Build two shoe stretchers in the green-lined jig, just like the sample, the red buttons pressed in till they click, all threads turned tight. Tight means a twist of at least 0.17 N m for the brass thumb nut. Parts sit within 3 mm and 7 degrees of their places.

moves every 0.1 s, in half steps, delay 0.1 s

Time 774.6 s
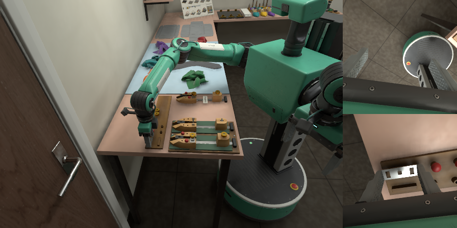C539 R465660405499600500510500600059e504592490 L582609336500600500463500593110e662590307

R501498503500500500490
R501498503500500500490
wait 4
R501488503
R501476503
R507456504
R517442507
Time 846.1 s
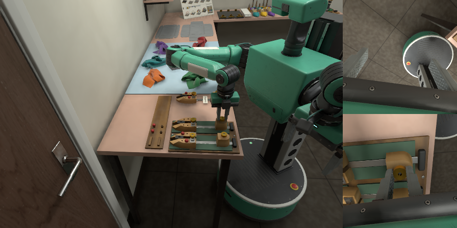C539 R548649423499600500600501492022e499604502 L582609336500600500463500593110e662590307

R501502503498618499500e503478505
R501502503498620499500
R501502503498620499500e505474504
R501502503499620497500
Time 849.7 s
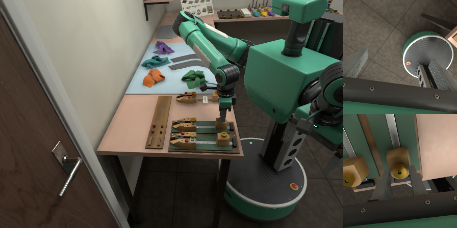C539 R547649423499600501503499600032e511568505 L582609336500600500463500593110e662590307

R501498503500390500500
R501500503500390500500
R499500502500388500500
R501498503500388500500e486534498
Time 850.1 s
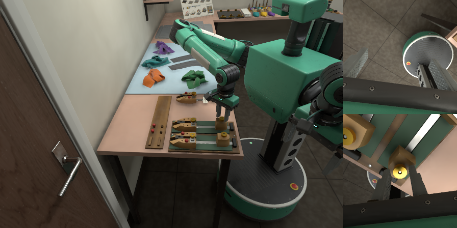C539 R547649423499600501428499569032e507576505 L582609336500600500463500593110e662590307

R501498503500390500500
R503500503499390502500
R502500501500388500500
R501498503500390500500e490530497
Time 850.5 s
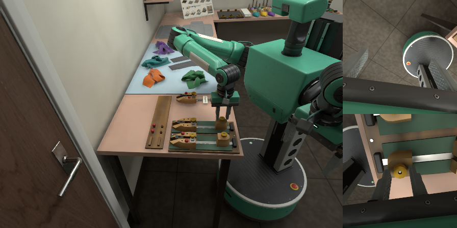C539 R547649423499600501400499492032e504584505 L582609336500600500463500593110e662590307

R501498503500390500500
R501498503500388500500
R501500503500388500500
R501500503500390500500e495524494
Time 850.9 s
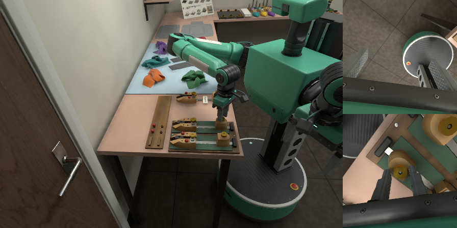C539 R548648423499600501439500420032e502591504 L582609336500600500463500593110e662590307

R501500503499390502500
R501500503499388502500
R501502503500388500500
R502502501500392500500
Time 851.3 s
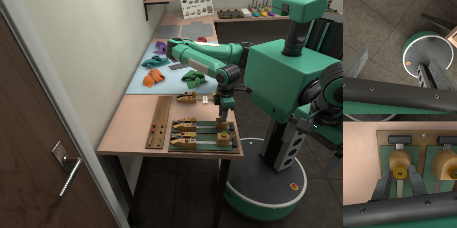C539 R548649423499600500518501402032e500597503 L582609336500600500463500593110e662590307

R501502503502408501500
R501500503499428502468e499512496
R501500503500458500500
R501498503500486500500
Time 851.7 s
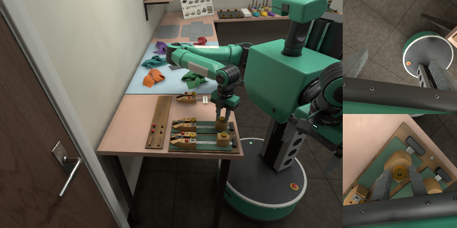C539 R548649422499600500577501436031e500602502 L582609336500600500463500593110e662590307

hold
R501498503500506500500
R501500503500528500500
R501500503500556500500
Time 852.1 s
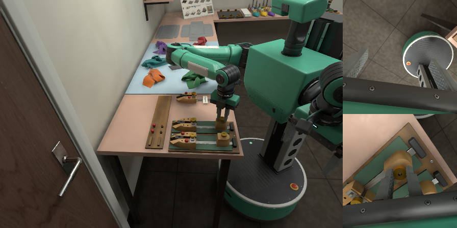C539 R548649423499600500580501440022e500602502 L582609336500600500463500593110e662590307

R501502503500582500500
R501502503500598500500e503478503
R501502503498604499500
R501502503498608499500
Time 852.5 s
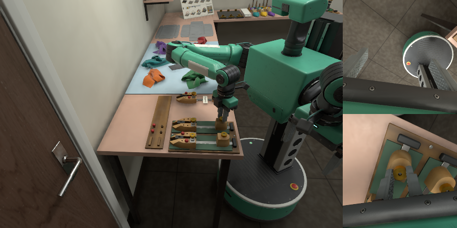C539 R548649423499600501536501407022e500598503 L582609336500600500463500593110e662590307

R501502503498608499500
R501502503498606499500e505476504
R501502503498606499500
R501502503500606500500
